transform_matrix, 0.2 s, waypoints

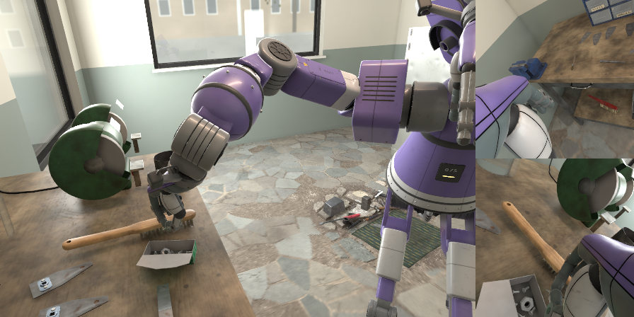R 543 -519 957, 3 -2 -100, -33 -94 1, 0, tips 18 39 106, 19 51 108, 7 44 67, -10 41 60. L 414 -69 1165, 0 0 -100, -100 0 0, 96, tips 15 12 123, 21 -106 124, 4 -106 125, -13 -107 122. Camera 907 -164 1291, -82 -43 -37, -45 89 -6
right matrix: 0.943 -0.331 0.035 0.543 -0.330 -0.944 -0.022 -0.519 0.040 0.009 -0.999 0.957; gripper: 0.000; thumb: 0.018 0.039 0.106; index: 0.019 0.051 0.108; middle: 0.007 0.044 0.067; ring: -0.010 0.041 0.060
left matrix: 0.001 -1.000 0.001 0.414 -1.000 -0.001 -0.003 -0.069 0.003 -0.001 -1.000 1.165; gripper: 0.096; thumb: 0.015 0.012 0.123; index: 0.021 -0.106 0.124; middle: 0.004 -0.106 0.125; ring: -0.013 -0.107 0.122

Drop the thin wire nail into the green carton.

right matrix: 0.965 -0.264 0.002 0.551 -0.264 -0.965 0.000 -0.497 0.002 0.000 -1.000 0.939; thumb: 0.018 0.041 0.105; index: 0.019 0.048 0.106; middle: 0.007 0.043 0.067
left matrix: 0.000 -1.000 0.001 0.414 -1.000 0.000 -0.004 -0.070 0.004 -0.001 -1.000 1.164
